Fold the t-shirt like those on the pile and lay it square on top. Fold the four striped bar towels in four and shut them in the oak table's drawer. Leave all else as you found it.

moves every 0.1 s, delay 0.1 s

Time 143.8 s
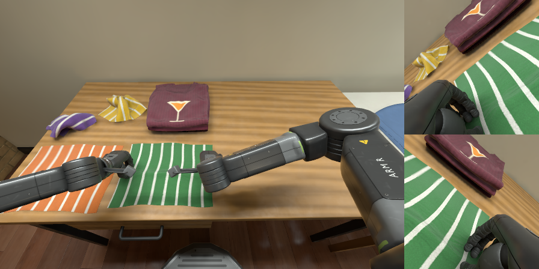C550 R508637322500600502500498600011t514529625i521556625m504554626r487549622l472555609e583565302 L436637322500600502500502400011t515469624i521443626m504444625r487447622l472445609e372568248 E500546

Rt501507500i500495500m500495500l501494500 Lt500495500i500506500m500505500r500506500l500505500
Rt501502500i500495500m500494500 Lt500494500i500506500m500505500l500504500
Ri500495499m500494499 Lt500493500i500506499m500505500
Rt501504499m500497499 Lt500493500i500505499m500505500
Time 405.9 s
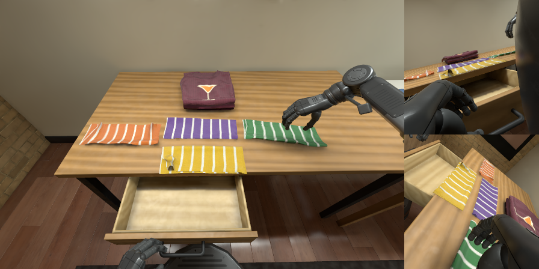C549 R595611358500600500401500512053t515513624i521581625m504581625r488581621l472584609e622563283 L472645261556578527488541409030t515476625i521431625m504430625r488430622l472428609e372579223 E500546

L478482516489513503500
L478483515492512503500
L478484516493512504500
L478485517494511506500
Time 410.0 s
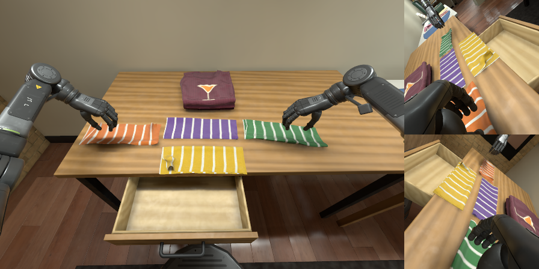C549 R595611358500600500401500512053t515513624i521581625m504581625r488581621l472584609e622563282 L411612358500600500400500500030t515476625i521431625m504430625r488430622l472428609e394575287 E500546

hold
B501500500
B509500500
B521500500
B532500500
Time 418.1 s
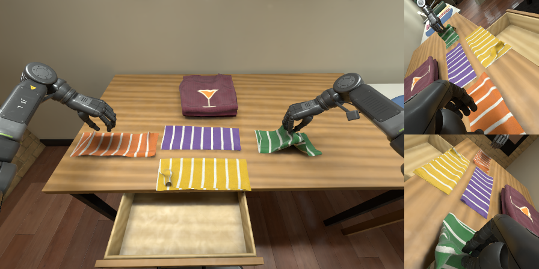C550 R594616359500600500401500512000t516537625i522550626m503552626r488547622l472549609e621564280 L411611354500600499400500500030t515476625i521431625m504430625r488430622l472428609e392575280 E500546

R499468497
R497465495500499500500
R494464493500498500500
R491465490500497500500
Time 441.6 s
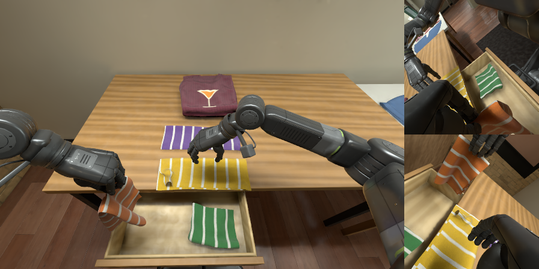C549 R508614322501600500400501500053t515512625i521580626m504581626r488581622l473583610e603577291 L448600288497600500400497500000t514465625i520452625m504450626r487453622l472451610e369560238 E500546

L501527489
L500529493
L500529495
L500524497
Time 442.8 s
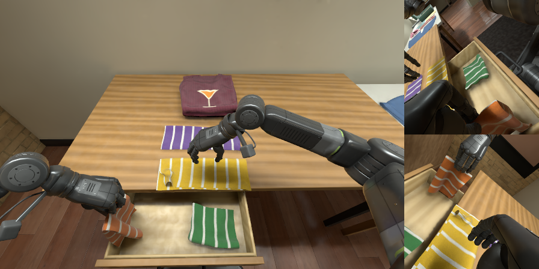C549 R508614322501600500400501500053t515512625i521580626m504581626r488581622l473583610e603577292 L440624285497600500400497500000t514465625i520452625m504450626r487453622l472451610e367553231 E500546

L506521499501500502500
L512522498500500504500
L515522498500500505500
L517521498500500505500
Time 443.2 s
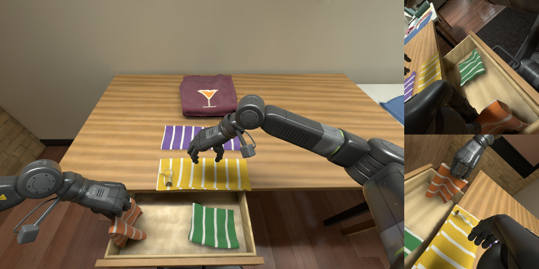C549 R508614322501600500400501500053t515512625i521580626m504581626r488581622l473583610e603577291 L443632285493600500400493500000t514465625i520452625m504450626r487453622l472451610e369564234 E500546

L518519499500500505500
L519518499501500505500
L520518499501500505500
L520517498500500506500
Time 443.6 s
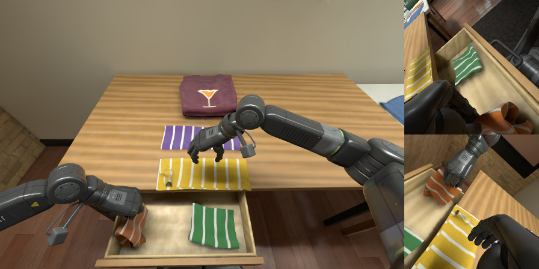C549 R508614322501600500400501500053t515512625i521580626m504581626r488581622l473583610e603577291 L450640285486599500401486500000t514465625i520452625m504450626r487453622l472451610e373578238 E500546

L521517498500500506500
L520518499500500505500
L519519499501500505500
L519519499501500505500
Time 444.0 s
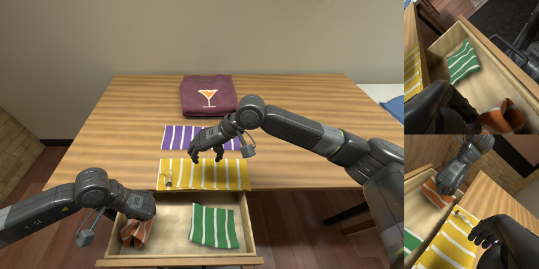C549 R508614322501600500400501500053t515512625i521580626m504581626r488581622l473583610e603577291 L457647285479598500402479500000t514465625i520452625m504450626r487453622l472451610e380591243 E500546

L520518498500500505500
L519518498500500505500
L519518498500500505500
L520518498500500505500
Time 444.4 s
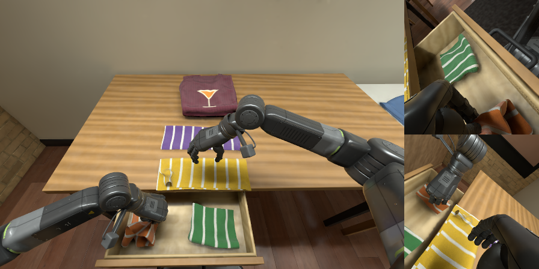C549 R508614322501600500400501500053t515512625i521580626m504581626r488581622l473583610e603577291 L464654285472596500404472500000t514465625i520452625m504450626r487453622l472451610e388601247 E500546

L520518499500500505500
L520517499501500505500
L520516499501500505500
L519515499500500505500
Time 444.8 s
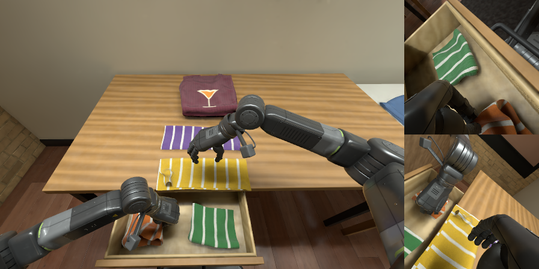C549 R508614322501600500400501500053t515512625i521580626m504581626r488581622l473583610e603577291 L472660285466594500406466500000t514465625i520452625m504450626r487453622l472451610e397609251 E500546

L517513499500500504500
L513510499500500503500
L510507499501500502500
L505504498
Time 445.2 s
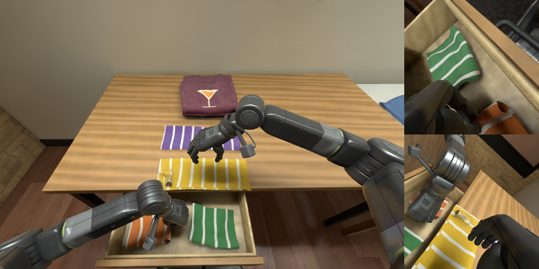C549 R508614322501600500400501500053t515512625i521580626m504581626r488581622l473583610e603577291 L477664285461592500408461500000t514465625i520452625m504450626r487453622l472451610e404613253 E500546

L502502498
hold
L501501499
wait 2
R500500502
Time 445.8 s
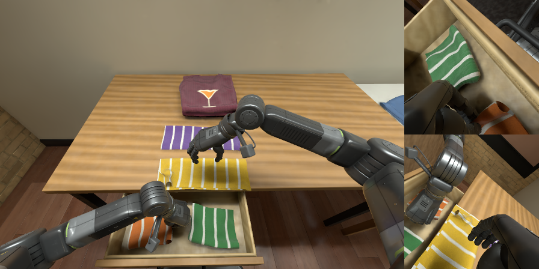C549 R508614322501600500400501500053t515512625i521580626m504581626r488581622l473583610e603577291 L478665285461592500408461500000t514465625i520452625m504450626r487453622l472451610e404614253 E500546

R500500506 Lt504476490i500508497m500501498r499493501l498493501
R499501512 Lt502500498i501487502m500488500r499479502l498479502
R499501515500501500500 L501500499t501520500i500472501m500472500r499471500l499471501
R499501516 L500499499t501525500i499469500m500473500r500472500
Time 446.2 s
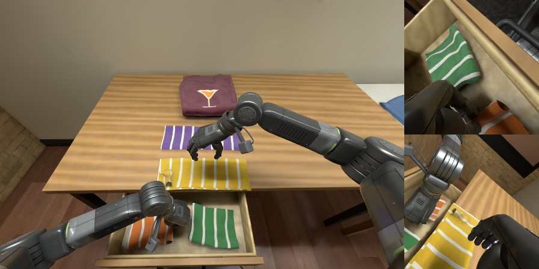C549 R507615327501600500400501500053t515512625i521580626m504581626r488581622l473583610e600577293 L478665285461592500408461500011t515466624i521442628m504438626r486435624l470433612e404614253 E500546

R499501515 L501498499m500482499r501485498l503485498
R499502515 L500498499t500509499i500489498m500492499r501493499l502492498
R499502515 L501498499r501498499
R499502514 L501498499
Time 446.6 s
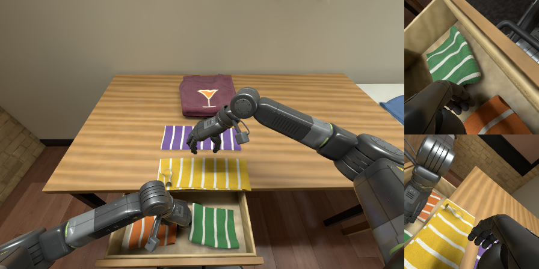C549 R507615333501600500400501500053t515512625i521580626m504581626r488581622l473583610e597577295 L477664285461592500408461500053t515487624i521419625m504419625r487419622l472417609e404613253 E500546

R499502514501501500500 L502498499
R499502514 L503498499
R499502514 L503498499m500501500
R499502514 L504498499
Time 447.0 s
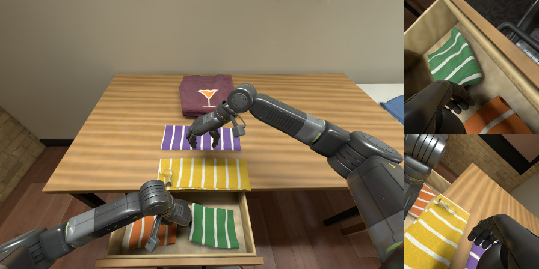C549 R506616339501600500400501501053t515512625i521580626m504581626r488581622l473583610e594577297 L478662285461592501408461500054t515487624i521419625m504419625r488418622l472417609e405614254 E500546

R500502514e486496508 L505497499
R499502513 L506495499
R500503513500501500500 L506492499
R499503512 L506486499
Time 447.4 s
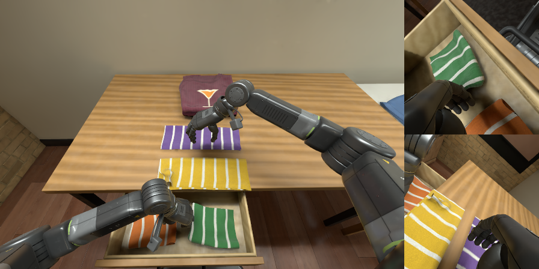C550 R505616345501600500400501502053t515512625i521580626m504581626r488581622l473583610e590575298 L480660285461592500408461500053t515488624i521419625m504419625r488418622l472417609e406614255 E500546

R499503513 L505480499
R500503513 L504472499
R500504512 L502467498
R500504512 L499468499500500498500
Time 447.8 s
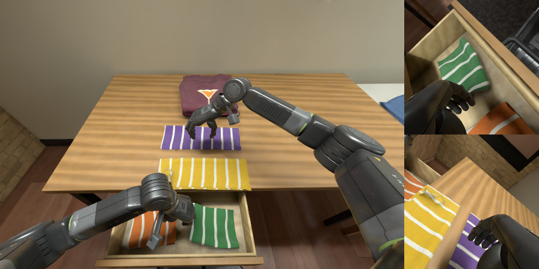C550 R505617351501600500400501502053t515512625i521580626m504581626r488581622l473583610e586575300 L481649285461592501408461500053t515488624i521419625m504419625r488418622l472417609e408613259 E500546

R499504512 L495472499499500496500
R499504512 L490471500499500493500
R499505513 L487467501500500492500
R499507514 L484465503500500491500e476479501
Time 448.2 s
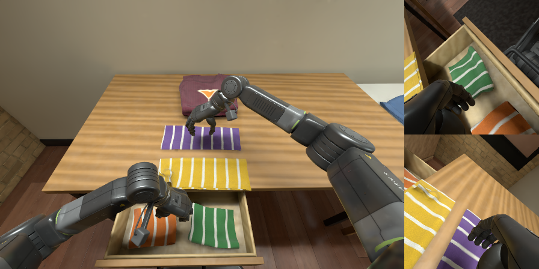C550 R504619357501600500400501502053t515512625i521580626m504581626r488581622l473583610e582575301 L478637285470595500405470500053t515488624i521419625m504419625r488418622l472417609e402609259 E500546

R500509514 L483468505500500491500
R500510513 L482470508500500491500
R500511510 L481472511500500492500
R500512508 L478473516500500492500
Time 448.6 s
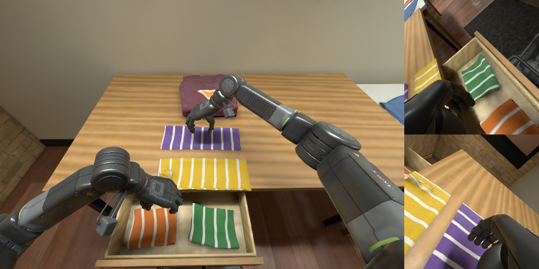C549 R504623363501600500400501502053t515512625i521580626m504581626r488581622l473583610e576576303 L471624288482598500402482500053t515488624i521419625m504419625r488418622l472417609e392601257 E500546

R500513505 L476475520500500492500
R501513502 L476478524500500492500
R501513499 L476481526500499494500
R502513498 L476486527500499495500
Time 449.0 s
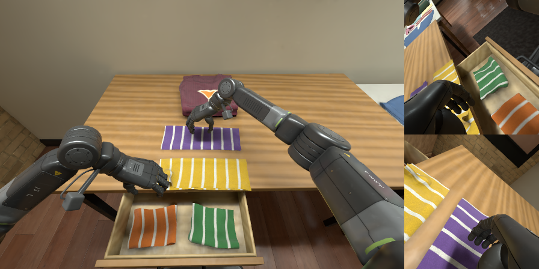C549 R503628365501600500400501502053t515512625i521580626m504581626r488581622l473583610e573577303 L462615298493600501400493500053t515488624i521419625m504419625r488418622l472417609e385593255 E500546

R502512497 L477491527500500496500
R502510497 L477494528500500497500
R501508497 L478495529500500497500
R501510498 L480496527500500498500
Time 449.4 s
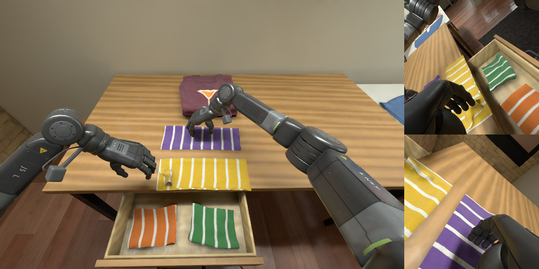C549 R503633365501600500400501502053t515512625i521580626m504581626r488581622l473583610e572579302 L452611310498600500400498500053t515488624i521419625m504419625r488418622l472417609e383590255 E500546

R501512497 L483498525
R501513497 L487499519
R501510497 L491500513500500500500
R501505497 L496501506
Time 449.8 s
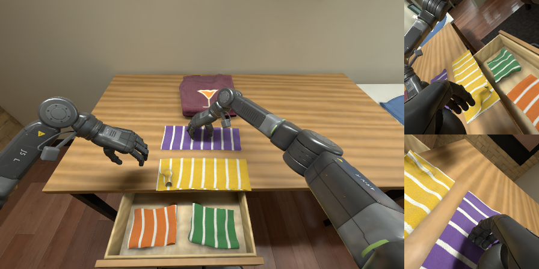C550 R503637365501600500400501502053t515512625i521580626m504581625r488581622l473583610e571581301 L447610318500600500400500500053t515488624i521419625m504419625r488418622l472417609e385589259 E500546

R502502497 L499501501
Rm500501500
hold
Rt501501499
hold
Ri500501499
L502500498
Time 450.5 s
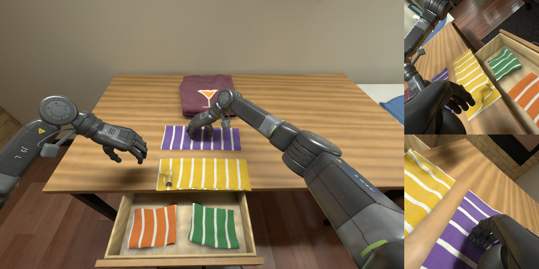C549 R503637365500600500400500502052t515513624i521580625m504580625r488581622l473583610e571582301 L446610319500600500400500500053t515488624i521419625m504419625r488418622l472417609e385589259 E500546

R502501497500500500500
Ri500501500
Rt500500501i500500501
Rm500501501
hold
Rt500501500i500498500m500499500r500498500
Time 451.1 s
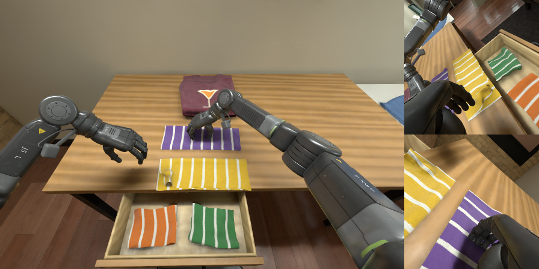C549 R503637365500600500400500502052t515513625i521581626m504581625r488581622l473583610e571582301 L446610319500600500400500500053t515488624i521419625m504419625r488418622l472417609e385589259 E500546

R501503497t500505500i500495500m500495500r500495500l500497500
R500504497
R499504497i500495500m500495500r500495500l500497500
R499504497t500505500i500494500m500495500r500495500l500497500
R499504497i500494500m500495500r500495500l500497500
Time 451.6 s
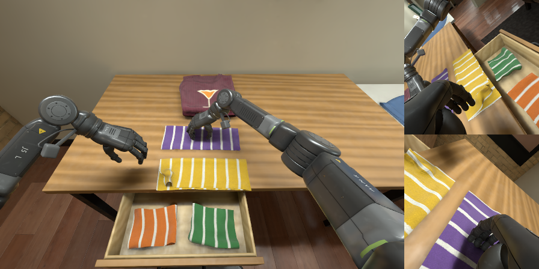C549 R502637365500600500400500502046t515515625i521576626m504576625r488576622l473580610e570582302 L446610319500600500400500500053t515488624i521419625m504419625r488418622l472417609e385589259 E500546

R499504497i500494500m500495500r500495500l500497500
R499505497t500505500i500494500m500495500r500495500l500497500
R499505497t500506500i500494500m500495500r500495500l500497500
R500505497t500506500i500494500m500495500r500495500l500497500
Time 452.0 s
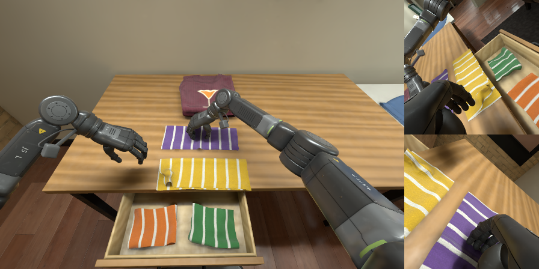C549 R501637366500600500400500502038t515517625i521570626m504570625r488569622l473576610e568581302 L446610319500600500400500500053t515488624i521419625m504419625r488418622l472417609e385589259 E500546

R500505497t500507500i500493500m500495500r500495500l500497500
R500505496t500507500i500493500m500495500r500495500l500496500
R499505496t500508499i500493499m500495500r500495500l500496500
R499505496t500509499i500493499m500495500r500495500l500496500
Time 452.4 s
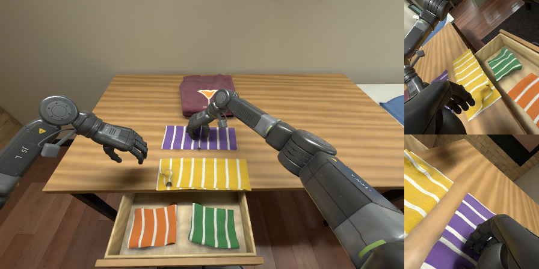C549 R500637366500600500400500502028t514521625i521563626m504564625r488563622l472572610e568581302 L446610319500600500400500500053t515488624i521419625m504419625r488418622l472417609e385589259 E500546

R499504497i500494500m500495500r500495500l500495500
R499504497t501507500i500495500m500495500r500495500l500495500
R499503497t501506500i500495500m500495500r500495500l500494500
R499503497t501506500i500494500m500495500r500495500l500494500
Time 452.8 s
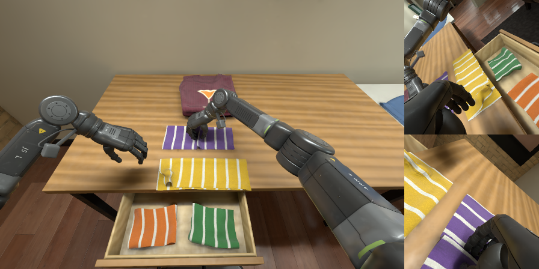C549 R499637366500600500400500502015t514527625i521557626m504558625r488557622l472566610e566581302 L446610319500600500400500500053t515488624i521419625m504419625r488418622l472417609e385589259 E500546

R499503496t501507500i500494500m500495500r500495500l500494500
Rt500508499i500494499m500495500r500495500l500494500
R501503496t500504499i500493498m500494500r500495500l500494500
R501502496m500494499r500495500l500494500
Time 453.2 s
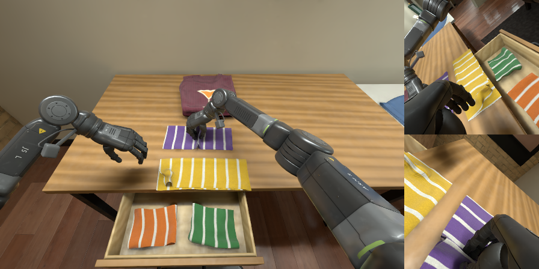C549 R498637366501600500400501502009t514528626i521552626m504553626r488551622l472559610e566581302 L446610319500600500400500500053t515488624i521419625m504419625r488418622l472417609e385589259 E500546

Rt501509498i500497499m500497499l500493500
R502502497t502522494i499493497m501496497l501493499
Rt504533488i498487494m501493495
Rt504537485i498483492m501491495
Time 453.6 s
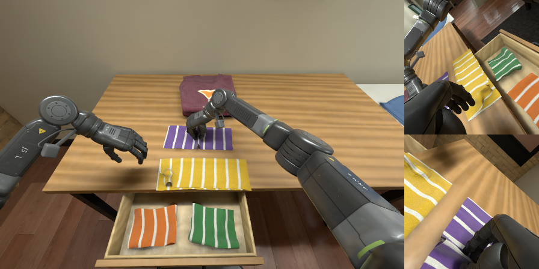C549 R498637365500600500400500502005t514531625i521550625m504552626r488548622l472550609e566581302 L446610319500600500400500500053t515488624i521419625m504419625r488418622l472417609e385589259 E500546

Rl500499500
hold
Rm500490495
Rt505533485i500481491
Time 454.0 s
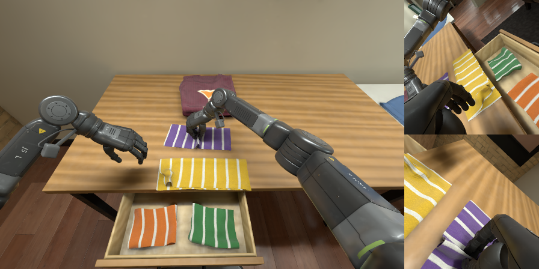C549 R498637366500600500400500502003t514534624i519551626m504552626r488548622l472549609e566581302 L446610319500600500400500500053t515488624i521419625m504419625r488418622l472417609e385589259 E500546

R502501496
R502494497m502490495e490491504
R502484497i499480491
R502473498t505532486
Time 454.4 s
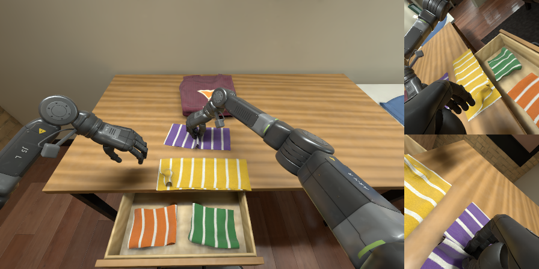C549 R498635365501600500400501502001t514535624i520551626m503552626r488548622l472549609e567579303 L446610319500600500400500500053t515488624i521419625m504419625r488418622l472417609e385589259 E500546

R501464497
R502462497
R501462497
R501463498
